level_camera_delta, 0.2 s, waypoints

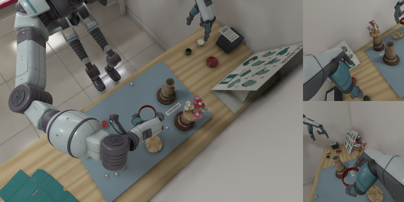R 12 717 197, -6 80 60, 100 1 8, 50, tips 21 9 154, 22 104 155, 8 56 79. L 247 656 609, 0 100 0, -62 0 79, 68, tips 22 2 154, 21 -118 155, 9 -54 92. Base. Camera 949, 4 94 35, 100 -4 0

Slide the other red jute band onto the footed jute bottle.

R532485546500504499485t500508500i500492500m500500500 L500500500500500500499t500500500i500500500m500500500 B500500500
